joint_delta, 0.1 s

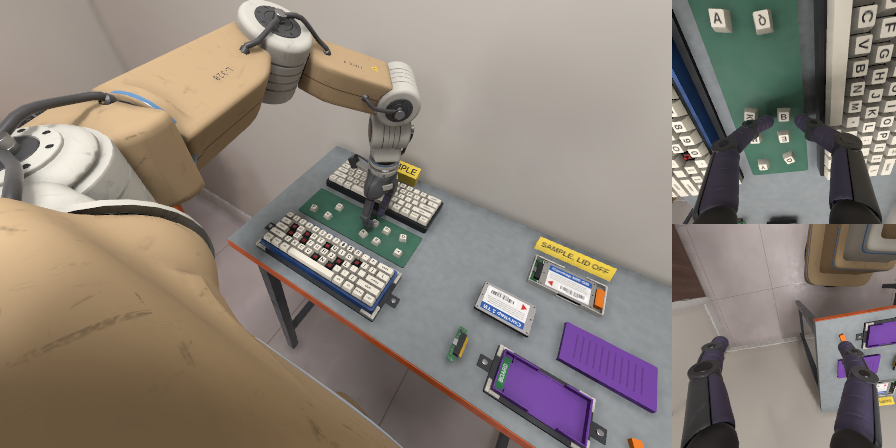R joints -24 132 19 116 -62 28 49, 326 -426 220, 0 0 -100, 0 100 0, 126, tips 0 -74 146, 0 74 147. L joints 93 34 -117 72 -66 9 -43, 455 343 30, 0 0 -100, 99 12 0, 24, tips 0 20 146, 0 -20 147. Torso joints 553. Base. Head 48 50. Camera 70 57 568, 43 48 -77, 74 -67 0

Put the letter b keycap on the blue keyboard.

L490495497491509498492491t500495500i500505500 B500500500 E499500
